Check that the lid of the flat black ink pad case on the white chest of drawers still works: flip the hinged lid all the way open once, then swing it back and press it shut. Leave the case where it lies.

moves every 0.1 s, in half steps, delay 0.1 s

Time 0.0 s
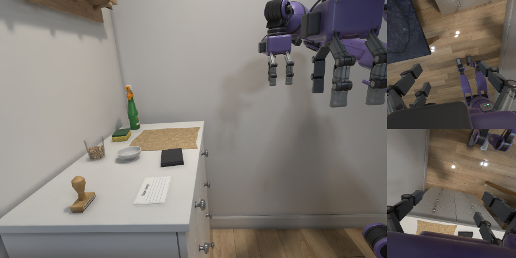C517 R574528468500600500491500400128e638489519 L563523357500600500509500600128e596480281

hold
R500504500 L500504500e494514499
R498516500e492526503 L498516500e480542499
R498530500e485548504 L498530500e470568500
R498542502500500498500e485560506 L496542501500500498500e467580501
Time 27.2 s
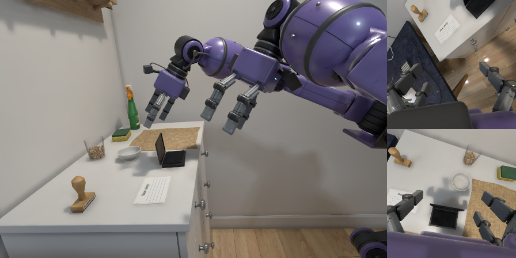C517 R461544427444583501502500600127e569520459 L515538373448585495545532584128e568521303

hold
R489500494500500500460
R479502491500500500460
R478508483500500500460
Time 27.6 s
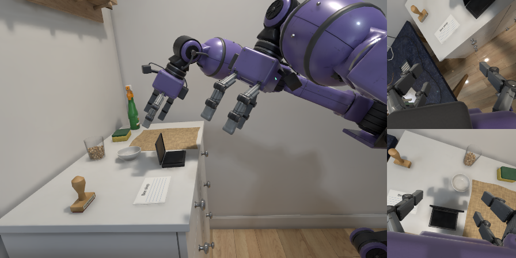C517 R460544427444583501501500600126e569520457 L515538374448585495545532584128e568521303

R480512481
R485516478500500500460
R487520478500500500460
R492520483500500502460
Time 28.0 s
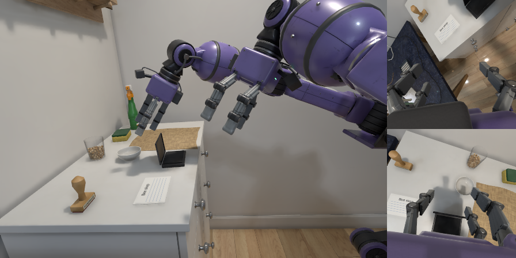C517 R456548423444583501501500600087e566523449 L515538373448585495545532584128e568521303

R501520490500500502460
R519518497500500500460
R533514499500500500468
R544510500
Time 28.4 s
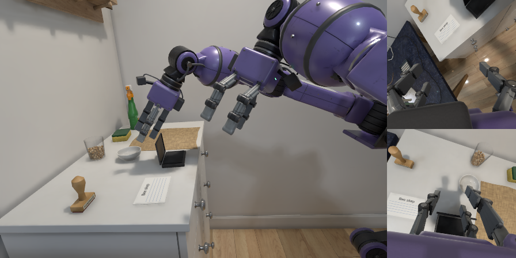C517 R458552420444583501501500600049e566524452 L515538373448585495545532584128e568522303

R554512502
R553520499
R546526500
R540532500e508522544
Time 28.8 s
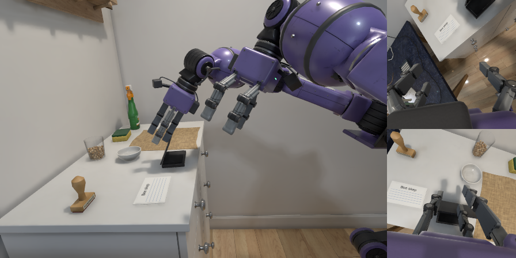C517 R469555420443582501501500600044e571522466 L515538373448585495545532584128e568522303

R532534500
R520534501
R512528500
R508522499
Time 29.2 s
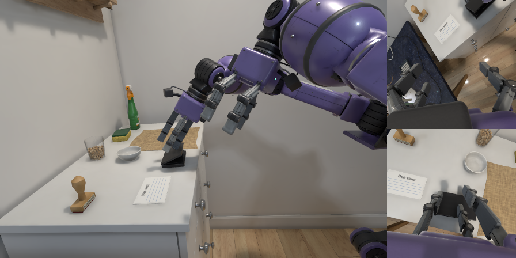C517 R475562420443582501502500600044e573526474 L515538373448585495545532584128e568522303

R504518501
R502516500
R502512500
R502510500
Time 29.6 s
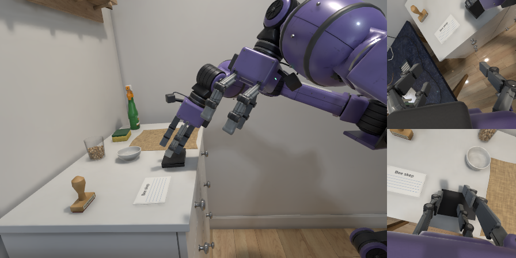C517 R476566420443582501501500600044e573528476 L515538373448585495545532584128e568522303

R502512500
R500510500
hold
R500500500
R500490500
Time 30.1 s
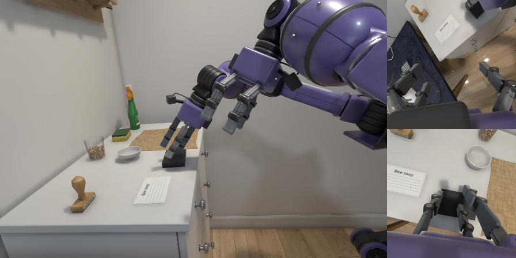C517 R477567420443582501501500600044e573528476 L515538373448585495545532584128e568522303

R498474500
R500458500500500500540
R508446501500500500540
R516440504500500500540
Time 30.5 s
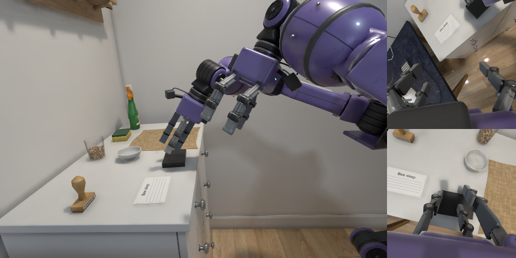C517 R477562420444583501501500600044e573526475 L515538373448585495545532584128e568522303

R529434512500500500540e509490509
R542434516500500500540e511502522
R552440521500500500540e514498526
R555448522500500500540e518500531
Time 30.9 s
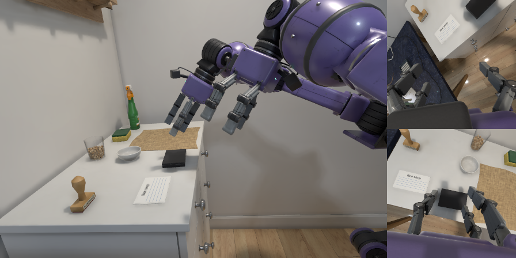C517 R483547423444583501501500600080e575524477 L515538373448585495545532584128e568521303

R544464516500500500540e509502519
R527480512500502498540
R511494506500500498532
R504498501
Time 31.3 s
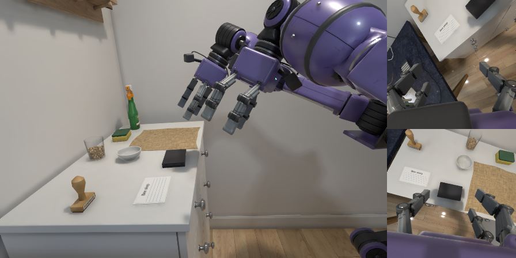C517 R492539426444583501502500600113e578524482 L515538373448585495545532584128e568522303

hold
hold
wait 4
R500500498
hold
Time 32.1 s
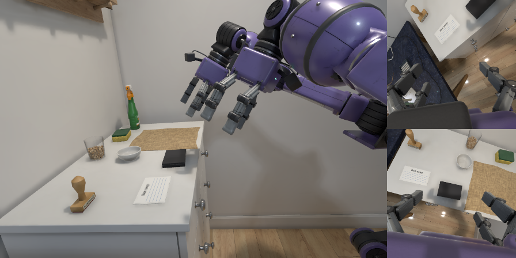C517 R493538426444583501501500600128e579524482 L515538373448585495545532584128e568521303

hold
hold
hold
hold
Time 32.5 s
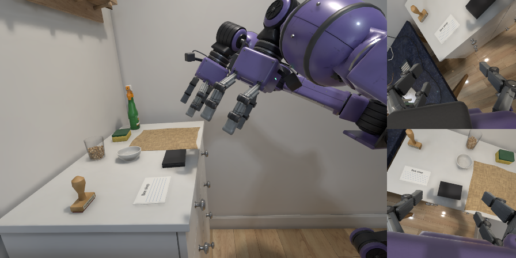C517 R493538426444583501501500600128e579523482 L515538373448585495545532584128e568521303

hold
hold
hold
hold
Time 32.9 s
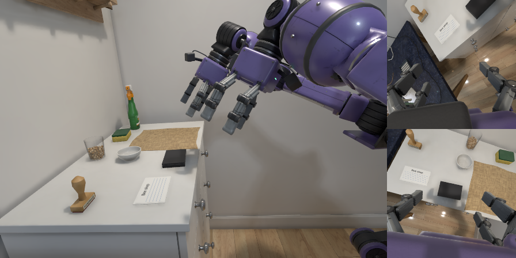C517 R493538426444583501501500600128e579523482 L515538373448585495545532584128e568522303

done
